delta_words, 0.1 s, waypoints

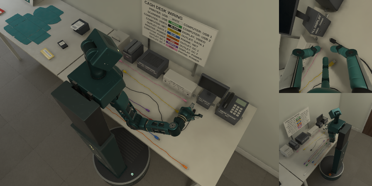R 307 1185 603, 45 67 59, -41 74 -53, 33, tips 0 -25 153, 21 12 153, -22 12 153. Base. Camera 1292, -2 85 53, 100 3 0

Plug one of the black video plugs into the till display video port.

R down 23 tipaway 0 open 1t500500500i500500500m500500500 B500500500
